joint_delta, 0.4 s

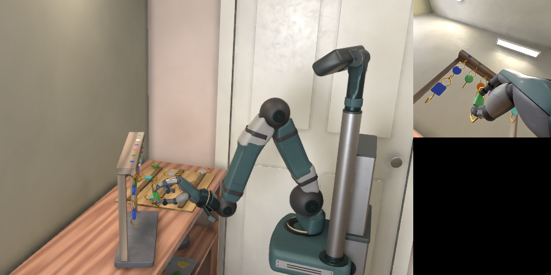R joints -29 17 144 -93 5, 502 262 176, 82 51 -26, 26 7 96, 14, tips 15 26 124, 15 67 126, 6 44 68. Torso joints 468. Base. Camera -97 1491 798, 32 -90 -30, -94 -34 3

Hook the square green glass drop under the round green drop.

R454505463533514486t501505499i501495499m500500500 B500500500
